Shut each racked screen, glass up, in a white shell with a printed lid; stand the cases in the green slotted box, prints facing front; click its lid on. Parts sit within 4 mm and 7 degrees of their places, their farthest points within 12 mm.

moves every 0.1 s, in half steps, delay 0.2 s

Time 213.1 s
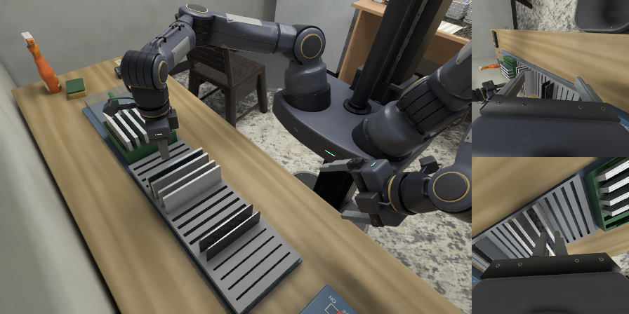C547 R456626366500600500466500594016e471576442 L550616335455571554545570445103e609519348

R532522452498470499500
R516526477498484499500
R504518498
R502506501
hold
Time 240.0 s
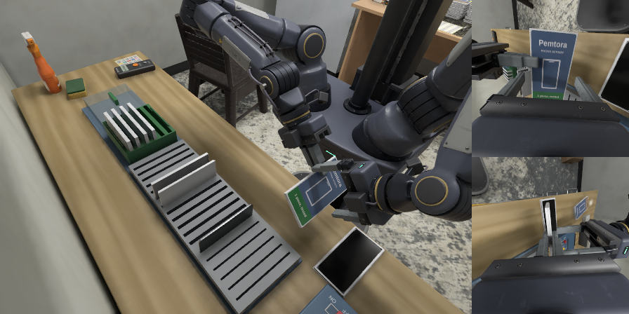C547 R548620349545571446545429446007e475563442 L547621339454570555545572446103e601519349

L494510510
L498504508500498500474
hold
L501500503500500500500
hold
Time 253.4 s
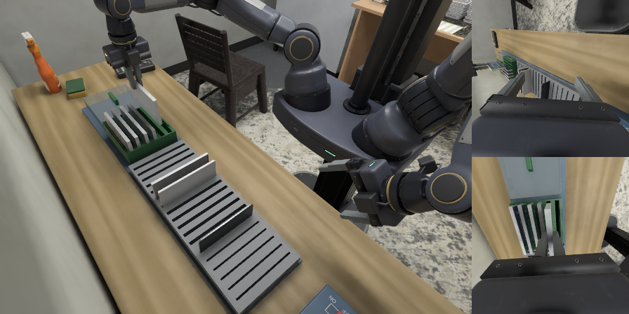C547 R425615427500600500577500564010e476565486 L550617335455571554546570445103e605519349

hold
hold
R505496499
hold
hold
R502498501
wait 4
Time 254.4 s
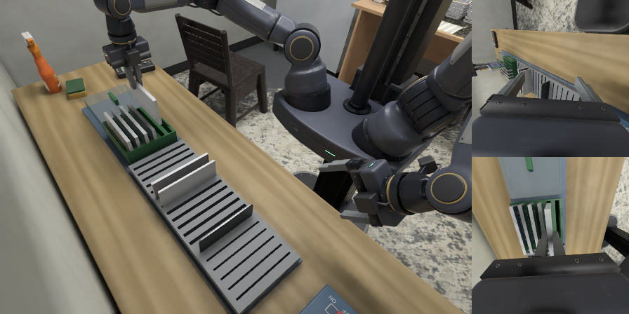C547 R425614427500600500577500564010e476565486 L550617335455571554546570445103e605519349

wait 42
R504510500497500498500
R507524499496500495500e495522509
R506538501496500495500e492530509
R503542499e493528508
R502534501498500499500
R503520499
R502510501
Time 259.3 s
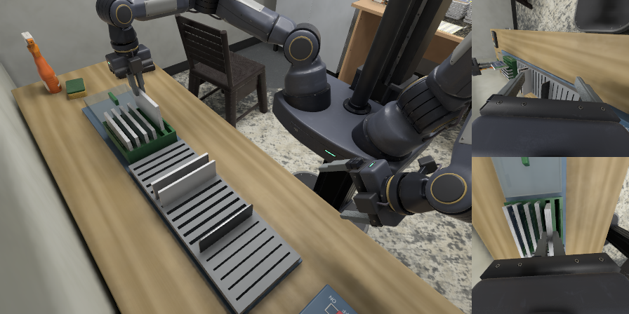C547 R426622427503600498577499564010e475569488 L550617335455571554546570445103e605519349

R502506501
R500504500
R497502498
R496502500
R497502501
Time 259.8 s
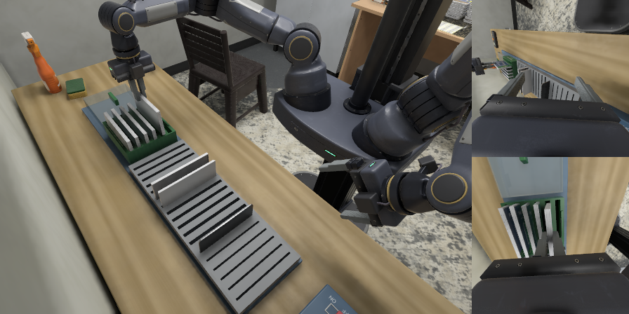C547 R426625427503600498577499564010e475571488 L550617335455571554545570445103e605518349

R501500505
R503498506
R504500505501500503500
R504502500502500504500
R505502499505500503500
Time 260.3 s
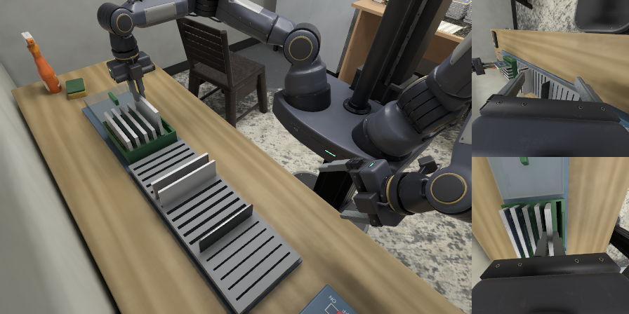C547 R425626428503600497577499564010e475571488 L550617335455571554546570445103e605519349

R506502497505500503500
hold
hold
hold
R502508501501500498500
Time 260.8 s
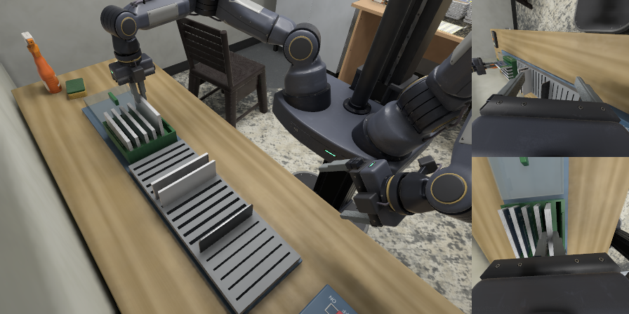C547 R425627427500600500577500564010e475570488 L550617335455571554546570445103e605519349

R503520499
R503534499
R502538501501500498500
R502536501e493528501
R503528502e494520499
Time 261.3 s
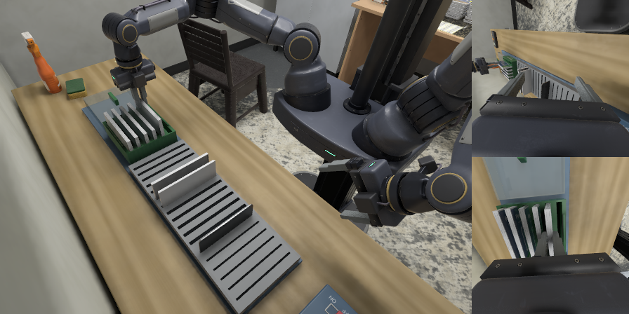C547 R425632427501600501577499564010e474572488 L550617335455571554546570445103e605518349

R503518502e497510498
R503510502500500500510e497508498
R503504499500500500506
hold
R503500499
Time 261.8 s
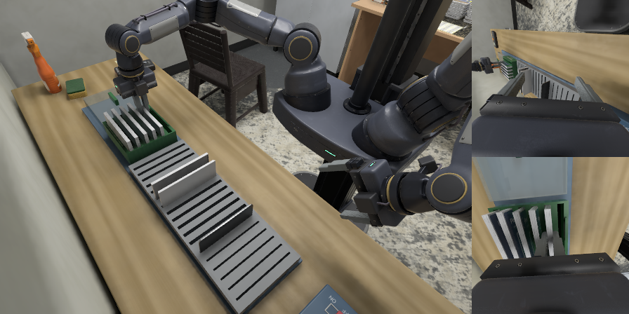C547 R425638427501600501577499564010e473576489 L550617335455571554545570445103e605518349

hold
hold
R502496501
R502484501
R503470499500498500500
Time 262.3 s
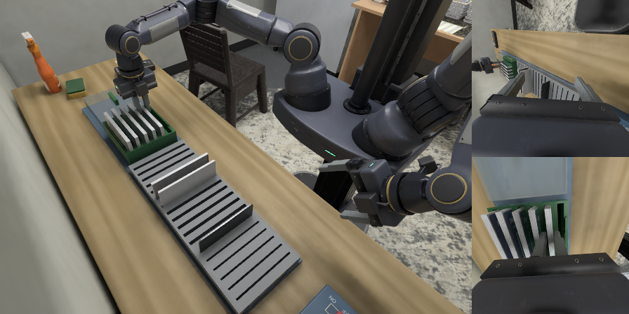C547 R425638427501600501577499564016e473577488 L550617335455571554546570445103e605518349

R510448487500492500500
R519438471500482500500
R531454442500464500500e493486464
R543478416500450500500e485502450
R550494404500442500500e483510442
